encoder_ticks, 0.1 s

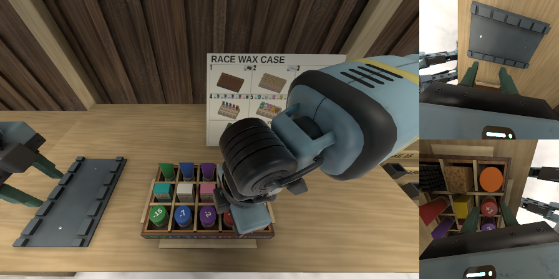R joints 142 21 -104 131 -79 72 1, 322 -52 69, -1 1 -100, -97 -26 0, 46. L joints 135 76 -83 136 107 -102 -29, 347 320 147, 0 0 -100, 100 -1 0, 46. Torso joints 343. Base. Head 0 47. Camera 215 0 423, 68 0 -73, 0 -100 0
3669,2289,866,3544,1153,2872,2062,46,3586,2918,1106,3592,3269,889,1717,46,343,0,0,2048,2047,2584

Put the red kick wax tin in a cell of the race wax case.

3696,2331,898,3554,1202,2901,2032,47,3586,2916,1107,3592,3269,889,1719,46,343,0,0,2048,2047,2584
